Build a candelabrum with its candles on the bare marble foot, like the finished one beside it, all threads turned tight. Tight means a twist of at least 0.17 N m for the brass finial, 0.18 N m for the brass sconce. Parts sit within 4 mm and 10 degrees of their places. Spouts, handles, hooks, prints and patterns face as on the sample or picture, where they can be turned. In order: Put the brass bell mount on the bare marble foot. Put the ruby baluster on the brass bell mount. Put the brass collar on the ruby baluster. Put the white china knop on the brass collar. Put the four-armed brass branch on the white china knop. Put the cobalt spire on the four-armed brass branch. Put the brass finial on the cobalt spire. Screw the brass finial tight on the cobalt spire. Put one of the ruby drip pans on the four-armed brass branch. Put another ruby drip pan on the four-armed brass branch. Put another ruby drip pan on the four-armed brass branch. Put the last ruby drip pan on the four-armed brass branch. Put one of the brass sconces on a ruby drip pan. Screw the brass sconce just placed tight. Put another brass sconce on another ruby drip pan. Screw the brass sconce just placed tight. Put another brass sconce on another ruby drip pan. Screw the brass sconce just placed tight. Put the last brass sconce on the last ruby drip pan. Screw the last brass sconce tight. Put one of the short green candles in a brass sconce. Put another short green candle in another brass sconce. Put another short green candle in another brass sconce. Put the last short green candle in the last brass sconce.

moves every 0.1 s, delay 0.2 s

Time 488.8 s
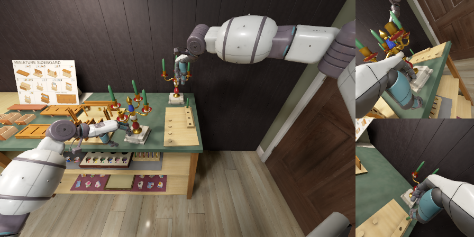C539 R508580432498600503466496594022t521536653i533579654m509579654e612520339 L429631368526593526431536437061t522483653i530401654m506401654e383623233 E476540

R519547524
R510551513e499517503
R503547505e498514503 Lm501509501
R500537502e499512502
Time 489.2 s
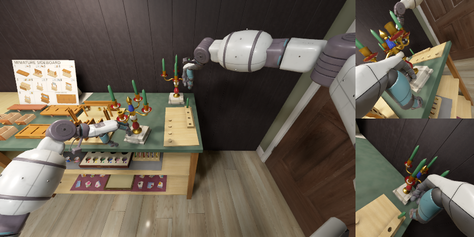C539 R518595444499600502468498595022t521536653i533579654m509579654e612527340 L429631368526593526431536437061t522483653i530401654m506401654e383623233 E476540

R499522501e499506501
Re499502501
hold
hold
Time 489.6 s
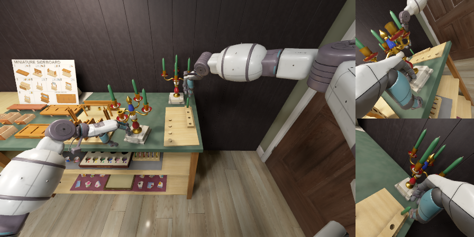C539 R519607444499600503468497595022t521536653i533579654m509579654e611531341 L428631368526593526431536437061t522483653i530401654m506401655e383624233 E476540

hold
R499502502 Lm500509500
hold
R499503501
hold
R499503502
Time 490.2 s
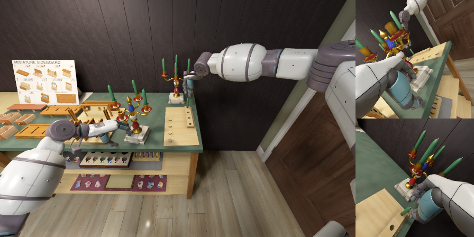C539 R519607444499600503468497595022t521536653i533579654m509579654e611531341 L429631368526593526431536437061t522483653i530401654m506401655e383623233 E476540

hold
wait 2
R498511502 Lm501508500
R498520503
R498528502
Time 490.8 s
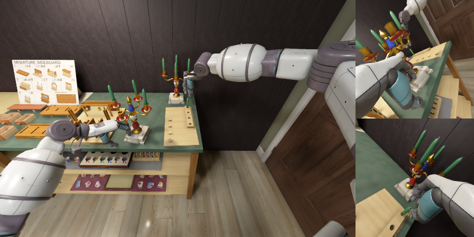C539 R519607444499600503468497595022t521536653i533579654m509579654e611531341 L429631368526593526431536437061t522483653i530401654m506401654e383623233 E476540

R499528502
R499525502
R499520502e495504503
R499512502e498501501 Lm500509501
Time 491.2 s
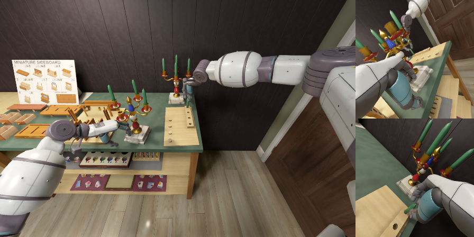C539 R518617444499600503468497595022t521536653i533579654m509579654e610535342 L429631368526593526431536437061t522483653i530401654m506401654e383623233 E476540

hold
hold
Rm500498500
Rt500504500i500496500m500495500
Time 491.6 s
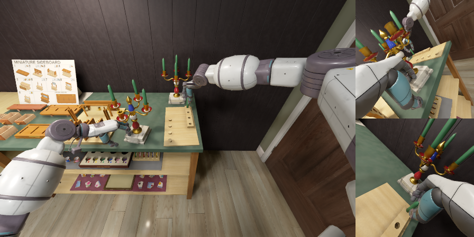C539 R518620444499600503468497595022t521536653i533579654m509579654e609536342 L429631367526593526431536437061t522483653i530401654m506401654e383623233 E476540

hold
Rm500495500
Rt500503500i500496500m500495500
Rt500503500i500496500m500495500
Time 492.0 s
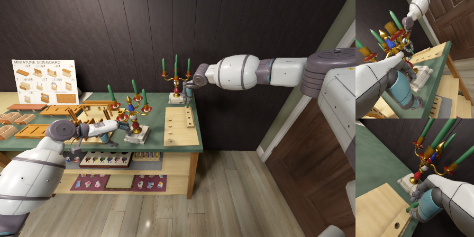C539 R518620444499600503468497595015t521540653i533575654m509575654e609536342 L429631367526593526431536437061t522483653i530401654m506401654e383623233 E476540

Rt500503500i500496500m500495500
Rt500503500i500496500m500495500
Rt500499500i500496500m500499499
Ri500496500m500500499
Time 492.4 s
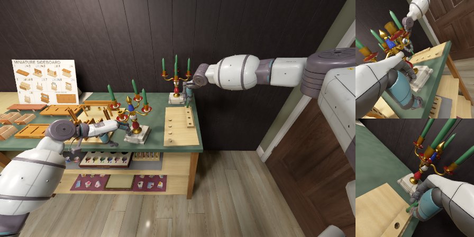C539 R518620444499600503468497595008t522542653i533571654m509570655e609536342 L429631367526593526431536437061t522483653i530401654m506401654e383623233 E476540

Ri500495500
Rt500504500i500500499m500498500
Rt501510498i499498499m499495499
hold
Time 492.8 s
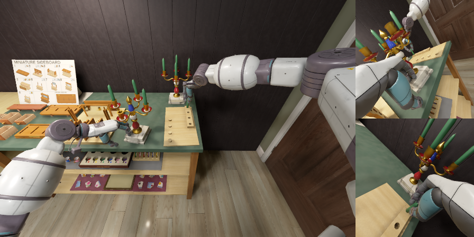C539 R518620444499600503468497595007t521540653i534567655m509569654e609536342 L429631367526593526431536437061t522483653i530401654m506401654e383623233 E476540

Rt501510497i499496499m499495498
Ri499495498
Rt501510497i499494498m500494498 Lm500510501
hold
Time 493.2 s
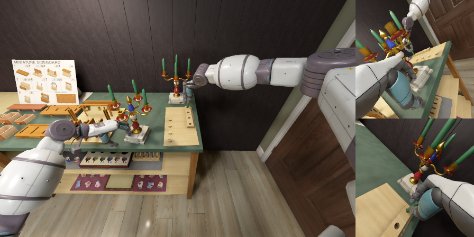C539 R518620444499600503468497595004t522544653i534568655m509568655e609536342 L429631367526593526431536437061t522483653i530401654m506401654e383623233 E476540

hold
R499493502 Lm501509501
R499482502
R499467502t500511497m499494497
R499459501t500510497m499495497e504483497
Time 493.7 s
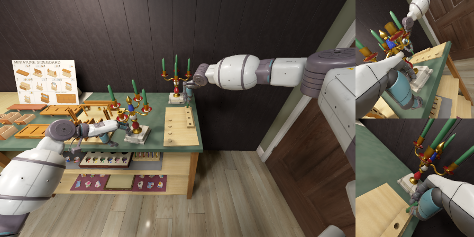C539 R518620444499600503468497595003t522544653i534568654m509567655e609536342 L429631367526593526431536437061t522483653i530401654m506401655e383623233 E476540

R498451501t500511497e504480496
R496448499t500510497e503478497
R491446495t500511497e500477497
R485451489499499499500t500510497
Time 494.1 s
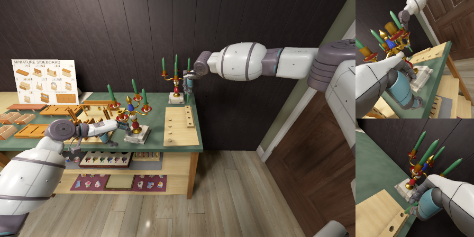C539 R518603444499600503468497595003t522544653i534568654m509567654e611530341 L428630367526593526431536437061t522483653i530401654m506401655e383623233 E476540

R477457481499496499500t501511497
R470464474499494500500m500494497
R467470469499492500500t501510497e498485498 Lm500509500
R466473467500492500500e496484499
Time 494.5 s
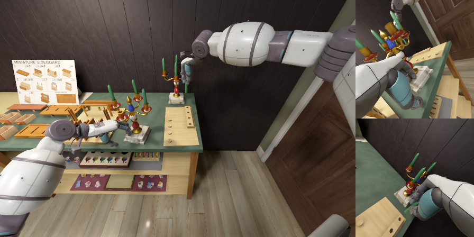C539 R513582439499600503466497594003t521544653i534568654m508567654e611522340 L428631368526593526431536437061t522483653i530401654m506401655e383623233 E476540

R465473466500491500500t500511497i499494498e496486499
R464476465499491500500t500510497i499495498e493489501
R464478465499490500500t500512497e492488501
R463479464499490500500t501513496i498494498m499493497e490488502
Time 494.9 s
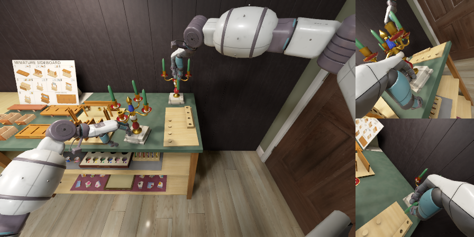C539 R501572427499600503457497590003t522544653i534567654m509567654e610517339 L428631368526593526431536437061t522483653i530401654m506402655e383623233 E476540

R463481464499490500500t501515495i498493497e487488503
R462484463499490500500t500510497i499495498m500495497e487489503
R462488462499490500500t500511497i499494498m500494497e485490504
R461490462499490500500t500509497i499495498e483491505 Lm501508500
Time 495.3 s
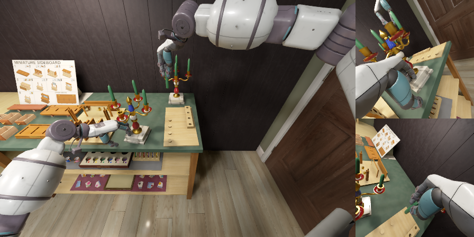C539 R485561410498600503444497583003t522544653i533568654m509567654e606512340 L429631368526593526431536437061t522483653i530401654m506401654e383623233 E476540

R461495462499490500500t500510497e482491505
R460498461499490500500e480493506
R460500461499490500500e480494506
R460501461499491500500e478493506
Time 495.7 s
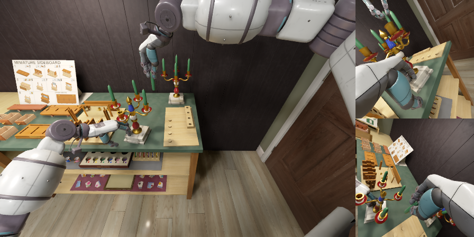C539 R470556393498600503433497574003t522544653i534567654m509567654e600508341 L429631368526593526431536437061t522483653i530401654m506401654e383623233 E476540

R460503460499493500500e474492506
R461504461499495500500e472492506 Lm500509501
R463507464500497500500e472494506
R467509468e473494505
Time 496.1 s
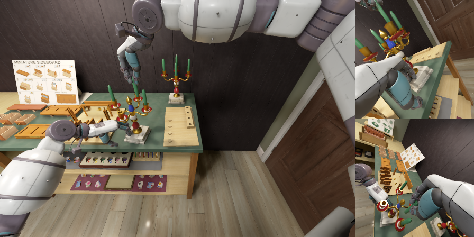C539 R455556376498600502424497565003t522544653i534567654m509567654e590504344 L428631368525593526431536437061t522483653i530401654m506401654e383623233 E476540

R476515477e478497504
R485516487t501511496
R493512497499500501500t500511497
Rt500510497 Lm501509501
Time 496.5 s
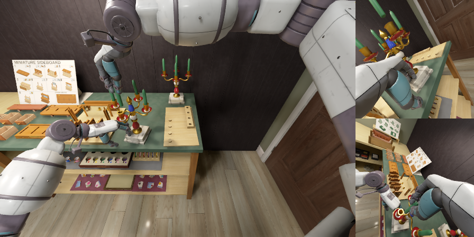C539 R442559362499600502423497563003t522544653i534567654m509567654e579502346 L429631368526593526431536437061t522483653i530401654m506401654e383623233 E476540

hold
hold
hold
Lm500509501
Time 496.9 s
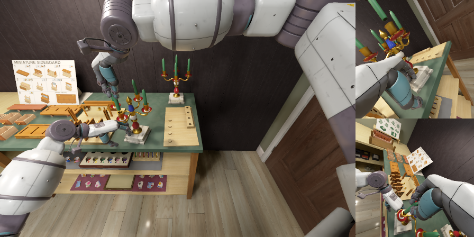C539 R440561361498600502423497563003t522544653i534567654m509567654e578503346 L428631368526593526431536437061t522483653i530401654m506401654e383623233 E476540

hold
hold
R499501503
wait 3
R499503502
R499505503499500499500
R499507503
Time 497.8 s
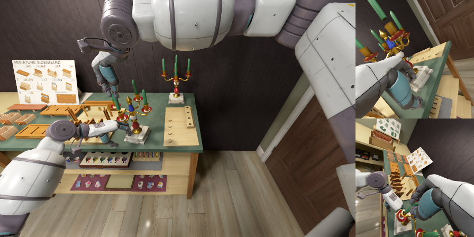C539 R440561361498600502423497563003t522544653i534567654m509567654e578503346 L428631368526593526431536437061t522483653i530401654m506401655e383623233 E476540

R499508504499500499500
R499508503499500499500
R499507503
R498506503
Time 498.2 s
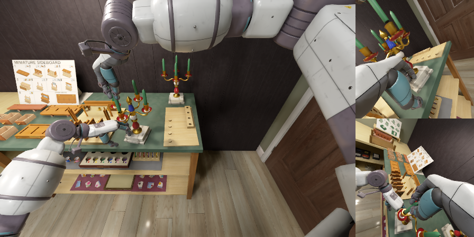C539 R440563362499600501423499563003t522544653i534567654m509567654e577504347 L429631368526593526431536437061t522483653i530401654m506401655e383623233 E476540

R499506503
R499506502
R499507502
R499508502
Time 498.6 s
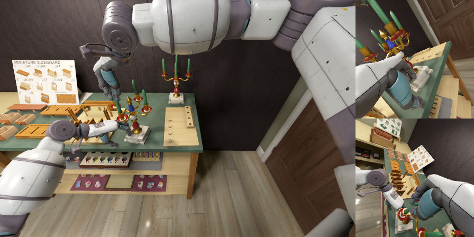C539 R440565362499600500423499563003t522544653i534567654m509567654e577505347 L429631368526593526431536437061t522483653i530401654m506401655e383623233 E476540

R499509503
R499511503t501512496i498495498m499493496 Lm501509500
R499512503t501514496i498494498m499492496
R499513502
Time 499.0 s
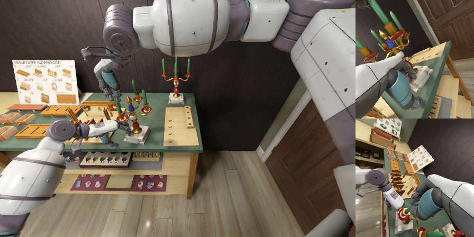C539 R440566362499600501423499563003t522544653i534567654m509567654e577506348 L428631368525593526431536437061t522483653i530401654m505401655e383623234 E476540

R500512502
R500512502i499493498e499500500
R499512502
R499512502
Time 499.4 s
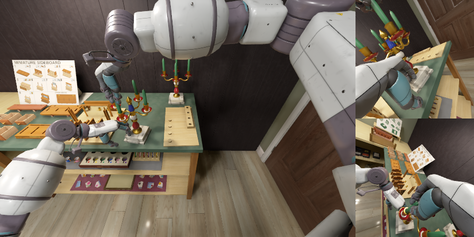C539 R440569362499600501423499563003t522544653i533567654m509567654e577507348 L428631368526593526431536437061t522483653i530401654m506401654e383623234 E476540

R499511503
R500509503
hold
hold
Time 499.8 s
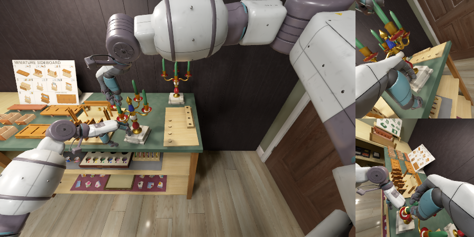C539 R440570362499600501423499563002t522544653i534567654m509567654e577507348 L428631368525593526431536437061t522483653i530401654m506401654e383623234 E476540

R499504502
R500501502t500511497i499495498m500494498
R499501502t500504499i500498499m500498499
R499501502t500499500i500501500m500500499
R499501502
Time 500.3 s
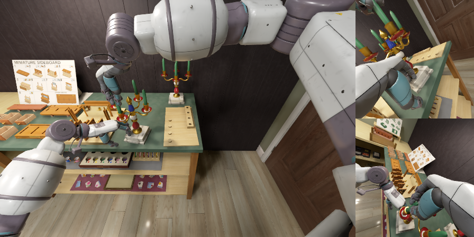C539 R440570362499600500423499563003t522544653i534567654m509567654e577507348 L429631368526593526431536437061t522483653i530401654m506401654e383623233 E476540

Rt500499500m500501500
Ri500501500m500501500
Rt500497500i500503500m500503500
Rt500493500i500510500m500509500
Rt500492500i499512500m500512500 Lm500509501
Rt500496500i500508500m500508500
Rt499500500i500502500m500503500
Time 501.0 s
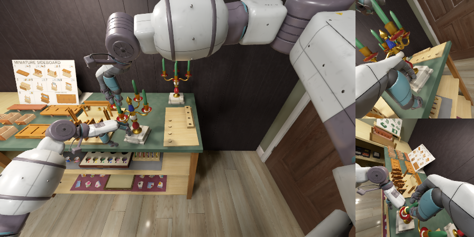C539 R440570362499600500423499563012t522539653i534572655m509572654e577506348 L428631368526593526431536437061t522483653i530401654m506401654e383623233 E476540

Rt500502500
L500515500
L500511500
R499501502 L500505500
R497496499 L501500501
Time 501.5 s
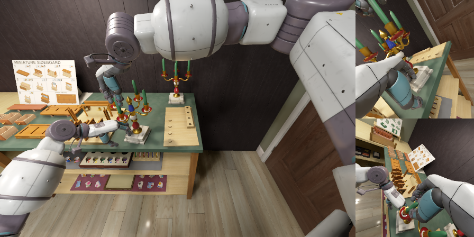C539 R440570362499600500423499563022t521537653i534579655m509580654e577506348 L429631368526593526431536437061t522483653i530401654m506401654e383623233 E476540

R493490494 L500495500
R486487485 L498490498m501507499
R481488474e480485498 L494485495m501501499
R486492461 L488482489m500494499
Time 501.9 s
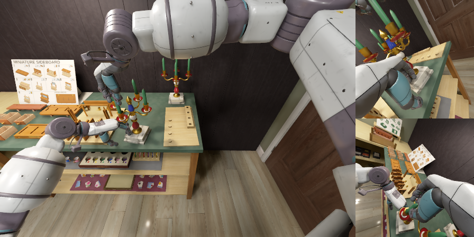C539 R439568360499600500423499563022t521537653i534579655m509580654e576505347 L429630367525594523431534436058t522483653i530401654m506407656e382622234 E476540

R497495453 L481481482m499492500
R511497451e503491496 L474480475m499494500
R520498452e510488494 L472478472
R525500454 L471479473
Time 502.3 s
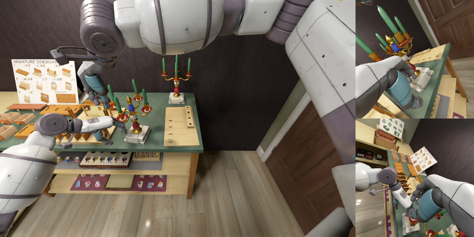C539 R435564346499600500423499563022t521537653i534579655m509580654e571500346 L424623363524595522430532436060t522483653i530401654m506404655e379619232 E476540

R524501456 L474481476
R522502463e512495496 L478486480
R517501472e508492495 L484490485
R510500484e504495497 L491495492
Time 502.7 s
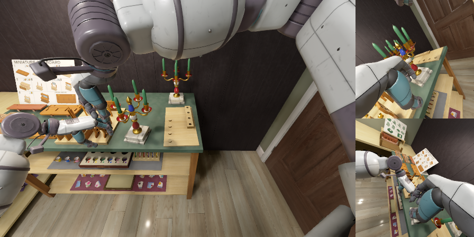C539 R443564328499600501423498563022t521537653i534579655m509580654e575497344 L413615352524595522430533436061t522483653i530401654m506402655e371615223 E476540

hold
R500501500
hold
hold
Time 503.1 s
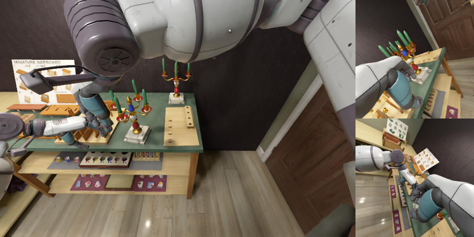C539 R448564320499600501423499563022t521537653i534579655m509580654e578495343 L409612348524595522430533436061t522483653i530401654m506402655e368613220 E476540

hold
hold
R501500498
R501499497
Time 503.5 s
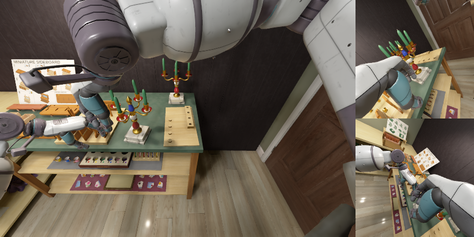C539 R448564320499600500423499563022t521537653i534579655m509580654e578495343 L409612348524595522430532436061t522483653i530401654m506402655e369613219 E476540

hold
hold
hold
Rt500497500i500503500m500502501 Lt500502500i500498501m500498500
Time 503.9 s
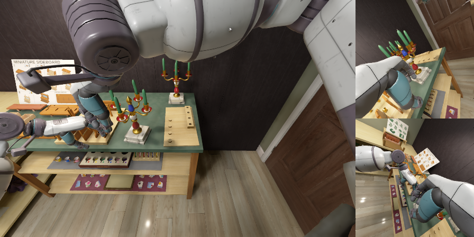C539 R448563319499600500423499563022t521537653i534579655m509580654e578495343 L409612348524595522430532436061t522483653i530401654m506402655e368613219 E476540

Rt500494500i500506500m500506501 Lt500506500i500494501m500494500
Rt500490500i500510500m500509500 Lt500509500i500492500m500491500
Rt500489500i500511500m500511500 Lt500511500i500490500m500489500
Rt500489500i500511500m500511500 Lt500511500i500489500m500489500
Rt500489500i500511500m500511500 Lt500509500m500492500
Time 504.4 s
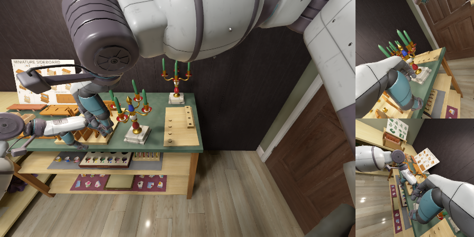C539 R448563319499600500423499563033t521531653i534585655m509585655e578495343 L409612348524595522430532436071t521488653i530396655m506396655e369613219 E476540

Rt500488500i500511500m500511500 Lt500505500i500495500m500495500
hold
hold
hold
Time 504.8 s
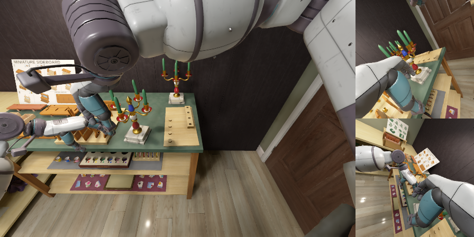C539 R448563319499600500423499563061t521518653i534599655m509599655e578495343 L409612348524595522430532436094t521499653i530385655m506385655e369613219 E476540

hold
hold
hold
hold
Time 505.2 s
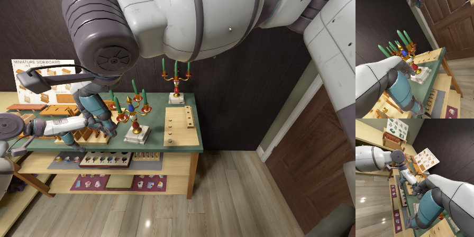C539 R448563319499600500423499563070t521513653i534603655m509603655e578495343 L409612348524595522430532436095t521500653i530384655m505384655e369613219 E476540

hold
hold
hold
hold
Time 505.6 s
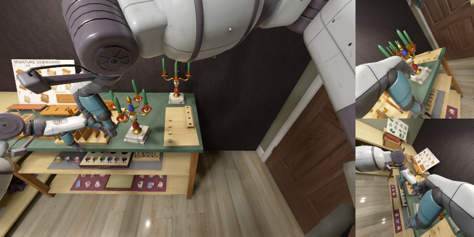C539 R448563319499600500423499563070t521513653i534603655m509603655e578495343 L409612348524595522430532436095t521500653i530384655m505384655e369613219 E476540

done
